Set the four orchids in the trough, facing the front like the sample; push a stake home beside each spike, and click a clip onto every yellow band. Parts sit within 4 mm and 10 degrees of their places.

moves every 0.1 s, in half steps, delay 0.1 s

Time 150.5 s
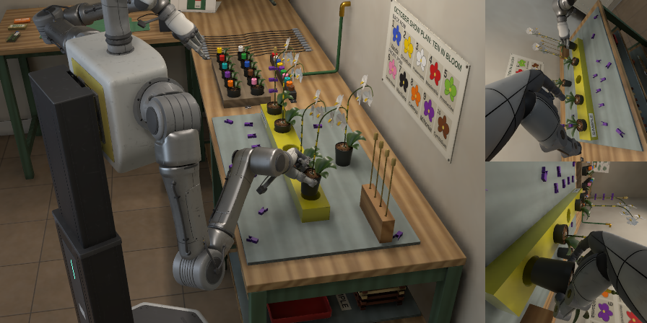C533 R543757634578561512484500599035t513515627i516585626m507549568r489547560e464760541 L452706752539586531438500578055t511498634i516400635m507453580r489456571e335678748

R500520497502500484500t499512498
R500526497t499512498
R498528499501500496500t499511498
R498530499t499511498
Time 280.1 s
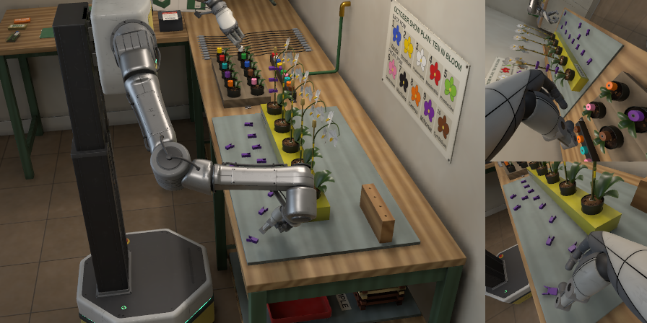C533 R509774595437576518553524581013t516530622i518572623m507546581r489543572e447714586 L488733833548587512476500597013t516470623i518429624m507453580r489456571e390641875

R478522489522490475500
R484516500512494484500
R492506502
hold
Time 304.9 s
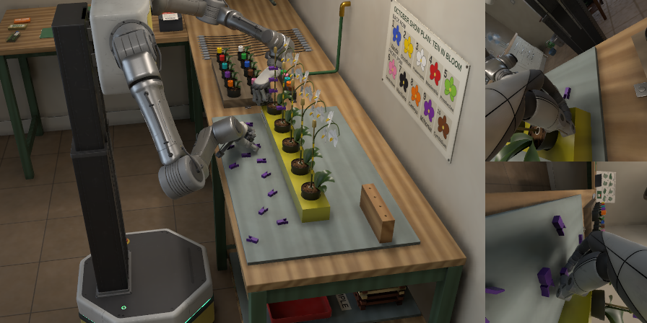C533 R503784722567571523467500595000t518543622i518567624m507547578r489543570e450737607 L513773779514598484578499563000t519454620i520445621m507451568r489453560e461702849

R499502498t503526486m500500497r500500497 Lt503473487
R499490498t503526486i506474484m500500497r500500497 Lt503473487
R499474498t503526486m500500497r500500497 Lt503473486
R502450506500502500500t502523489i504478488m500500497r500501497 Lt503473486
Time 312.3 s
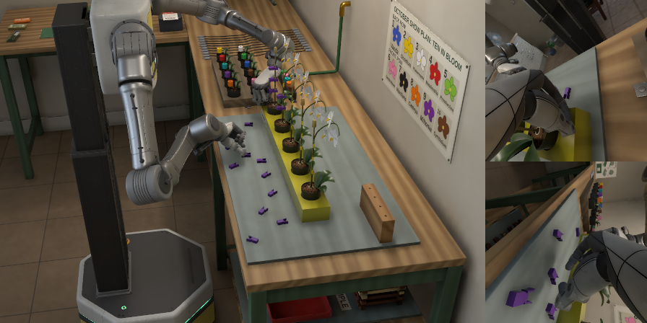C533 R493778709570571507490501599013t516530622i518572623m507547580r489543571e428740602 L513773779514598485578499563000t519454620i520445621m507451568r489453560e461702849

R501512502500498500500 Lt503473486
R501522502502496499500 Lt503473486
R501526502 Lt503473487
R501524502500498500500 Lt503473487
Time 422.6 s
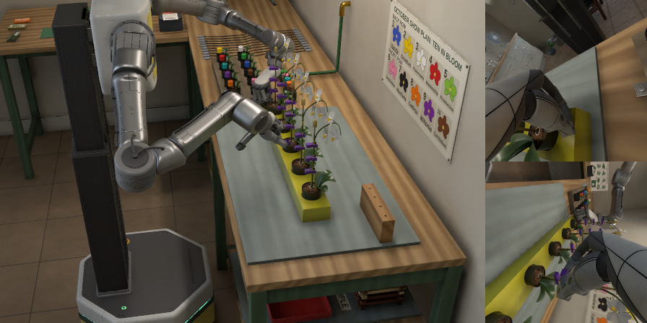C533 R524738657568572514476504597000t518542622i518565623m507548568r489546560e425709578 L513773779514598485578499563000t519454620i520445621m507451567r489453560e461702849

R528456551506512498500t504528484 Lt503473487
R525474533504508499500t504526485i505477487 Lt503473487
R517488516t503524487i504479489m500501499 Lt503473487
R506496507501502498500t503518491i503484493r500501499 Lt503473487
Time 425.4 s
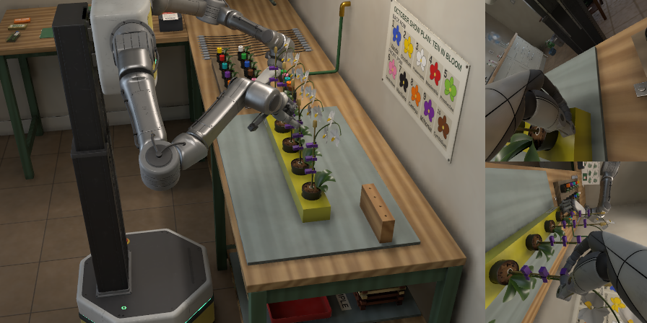C533 R533729666568571516478499597000t518543622i522566624m507549567r489547559e440711582 L513773779514598485578499563000t519454620i520445621m507451567r489453560e461702849

Lt503473487
Rr500500501 Lt503473487
Rt504519490 Lt503473487
Rt504522489i502482491 Lt503473487
Rt504524487i503479489 Lt503473487
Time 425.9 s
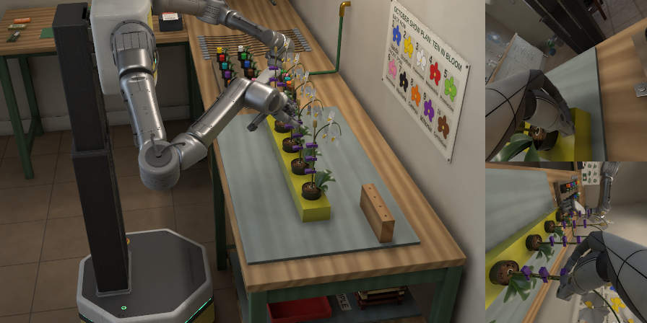C533 R533729666568571516478499597000t518542622i519566624m507549567r489547560e440711582 L513773779514598485578499563000t519454620i520445621m507451567r489453560e461702849

Rt502514494i502488495 L497502503t502476489i504520487m500500501r500501501
Rt500501500i501499500 L499472502t500493497i501504496m500499503r500502504
Rt500499500i500501500 L488442503t497516501i498483501m499500507r500501505
Rt500499500 L467424500t496525501i497474502m499502507r500503508
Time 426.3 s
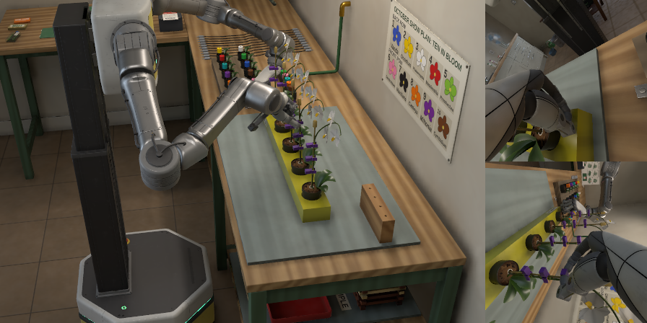C533 R534729666568571516478499597001t518541622i519567624m507549567r489547560e440711582 L513767779514598485578499563000t519456621i520442621m507451571r489455563e460700851

Rt500499500i500501500 L438430494498500499500t496524501i497477502m500501506r500502507
R494498500 L412448486m500501506e461470541
R485496500t499496500i499504500 L407466483500498500500r500500503
R468490498t498488499i499508499m500499505r500498504 L423478483
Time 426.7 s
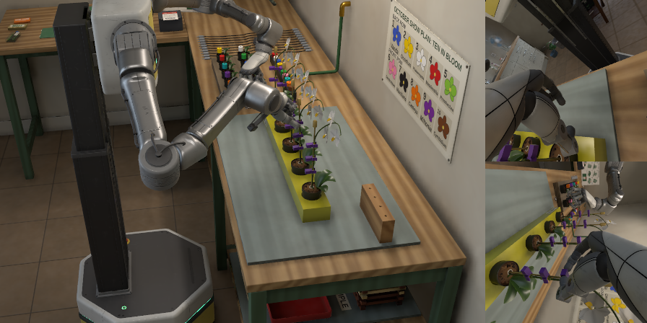C533 R533729666568571516478499597003t518540622i519568624m507549567r489547560e439710582 L499756777515598484577498563027t515479622i517419623m507453578r489457570e455694858

R454492490499504498500t498485499i499510499m500499506r500499505e456502489 L451488488501500502500m500500501
R447506479502510493500t498486500i498510500m500498509r500499506e428518494 L476494494
R454520473504512493500t498490500i498509501m500499508r500499506e419530501
R469522477504512493500i499505500e434528507
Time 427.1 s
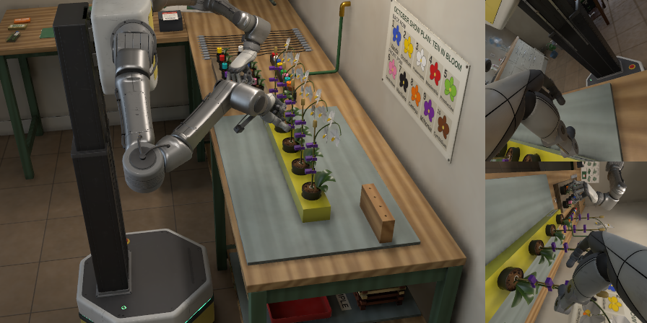C533 R524729663571569514482499598023t515524622i517580624m507547575r489546566e430711580 L491754775515598485577498564028t515480622i517419623m507453580r489457571e450692861

R478522481504512493500i500501499m500500504r500498504e441530512
R475524478506514490500i500498499e437496496
R474518474506514490500r500499502e450402451
R468502482506506492500e487312427
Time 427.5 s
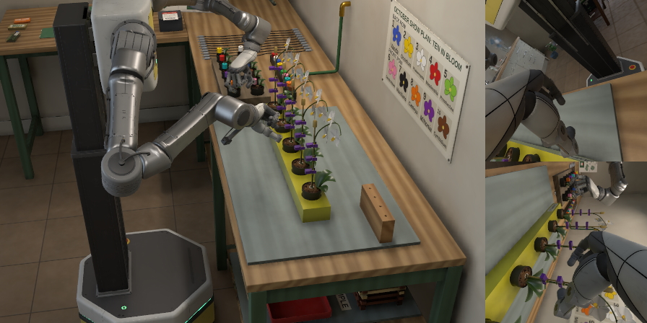C533 R519734657576564510491495600028t515520622i517582623m507547580r489544571e415715581 L491754775514598485577499564028t515480622i517419623m507453580r489457571e450692861

R463490491507498494500e504320445
R462488498507496496500e495386474
R466482497504496499500e496410486 L498500501
R465470499499490504500e518378489
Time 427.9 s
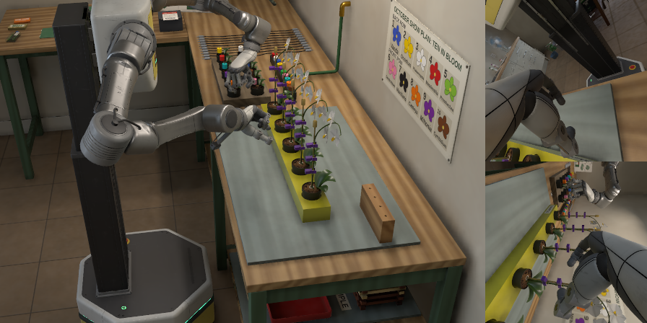C533 R512731655578562513491491599028t515520622i517581623m507547580r489544571e412678569 L491754775514598485577499564028t515480622i517419623m507453580r489457571e450692861

R463462502492484510500e535346499
R470464506490484511500e546354510
R484474510489486511500
R495478512490490509500
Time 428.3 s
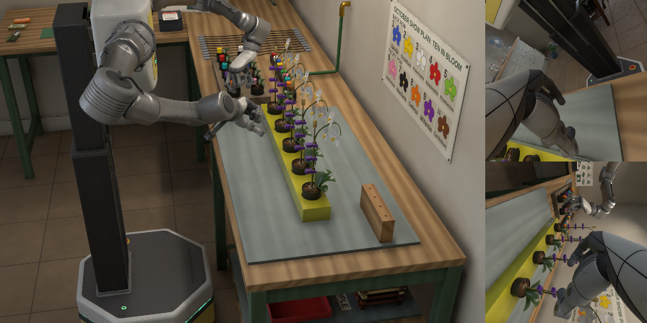C533 R505725656571568517481496598028t515520622i517581623m507547580r489544571e420649571 L491754775514598485577499564028t515480622i517419623m507453580r489457571e450693861

R500484508493494504500
R495490503497496503500e513496503
R494490502e507504502
R492498500497500503500e504506501
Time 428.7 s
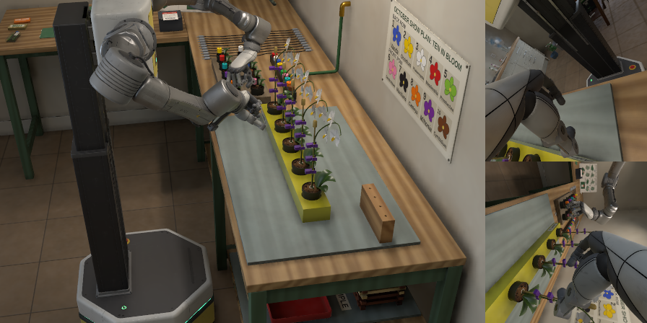C533 R506723658569570517478498598028t515520622i517581623m507547580r489544571e424644572 L491754775514598485577499564028t515480622i517419623m507453580r489457571e450692861

hold
hold
hold
hold
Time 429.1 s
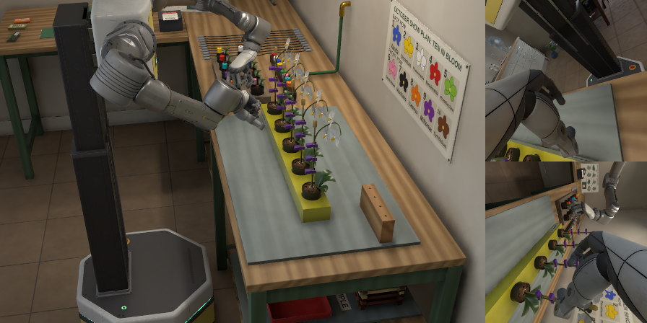C533 R505723658568571516478499598028t515520622i517581623m507547580r489544571e424645572 L491754775514598485577499564028t515480622i517419623m507453580r489457571e450693861

hold
hold
R496496499 L497500503
hold
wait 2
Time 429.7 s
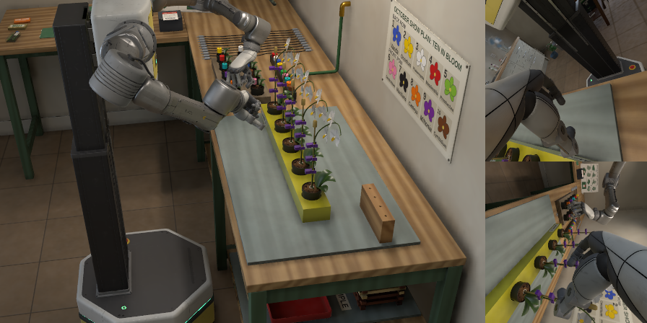C533 R505723657568571516478499598028t515520622i517581623m507547580r489544571e423645572 L491754775514598485577499564028t515480622i517419623m507453580r489457571e450693861

hold
hold
hold
hold
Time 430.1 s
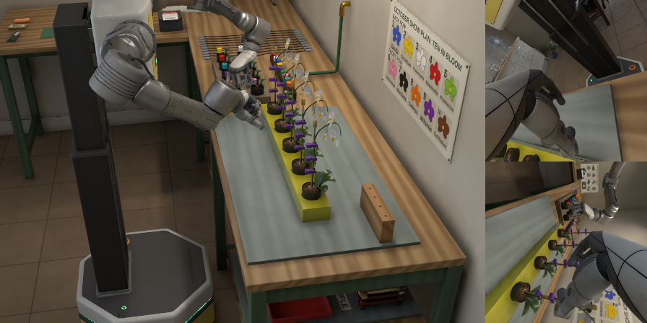C533 R505723657568571516478499598028t515520622i517581623m507547580r489544571e423645572 L491754775514598485577499564028t515480622i517419623m507453580r489457571e450693861

hold
hold
hold
hold
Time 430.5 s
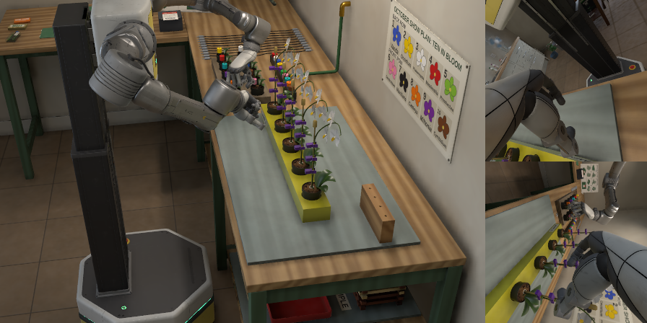C533 R505722657568571516478499598028t515520622i517581623m507547580r489544571e423645572 L491754775514598485577499564028t515480622i517419623m507453580r489457571e450693861

done
